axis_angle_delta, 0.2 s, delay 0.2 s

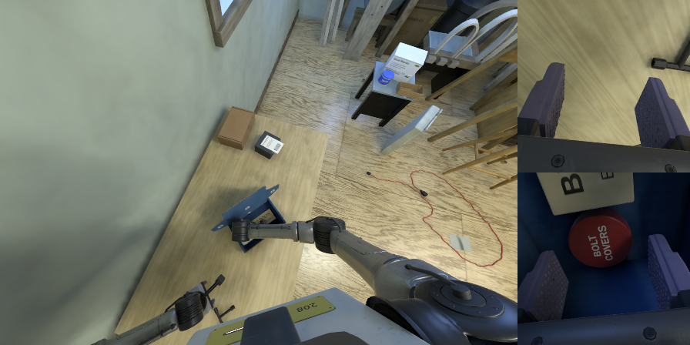R 260 46 51, 0 0 -100, -94 -34 0, 70. L 70 243 124, 0 0 -100, -95 -30 0, 62. Base. Camera 214 -14 945, 35 -9 -93, -25 -97 0

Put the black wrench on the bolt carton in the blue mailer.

right position: 1.1 -3.4 8.1; rotation: -0.01 0.00 1.00 24.1
left position: -10.4 1.8 -2.2; rotation: 0.02 -0.03 -1.00 2.3; gripper: 4.0
base: 0.0 0.0 0.0
